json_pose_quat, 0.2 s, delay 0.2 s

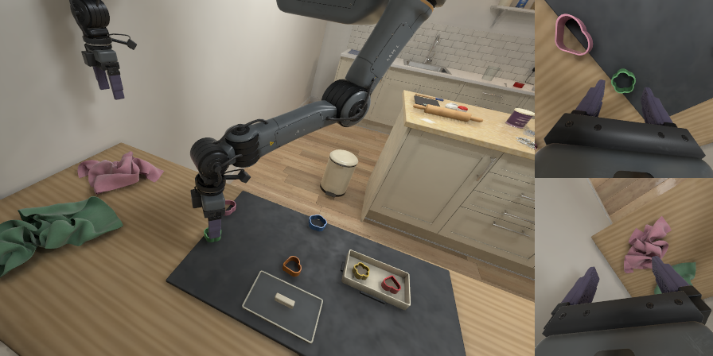R 464 -455 262, 0 0 -100, 0 100 0, 94. L 480 60 64, 0 0 -100, 48 88 0, 64. Base. Camera 760 420 570, -65 -47 -60, -65 75 12
{"right": {"position": [0.464, -0.455, 0.262], "rotation": [0.000, 0.000, -1.000, 0.000], "gripper": 0.094}, "left": {"position": [0.480, 0.060, 0.064], "rotation": [0.000, -0.248, -0.969, 0.000], "gripper": 0.064}, "base": [0.000, 0.000, 0.000]}

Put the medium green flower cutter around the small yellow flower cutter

{"right": {"position": [0.465, -0.455, 0.262]}, "left": {"position": [0.478, 0.059, 0.051], "rotation": [0.000, -0.255, -0.967, 0.001]}}
